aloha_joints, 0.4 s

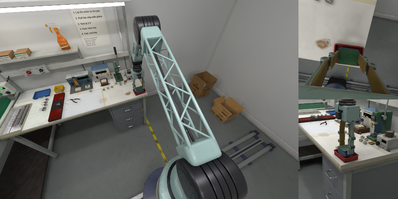R joints 5 65 75 0 41 -7, 972 -80 62, -1 0 -100, 4 -100 0, 80. Torso joints 228. Camera 53 179 896, 62 -26 -74, -39 -92 0
[0.085, 1.136, 1.301, -0.002, 0.712, -0.126, 0.46, 0.228]

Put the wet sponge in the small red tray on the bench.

[0.084, 1.162, 1.296, -0.002, 0.684, -0.125, 0.45, 0.228]
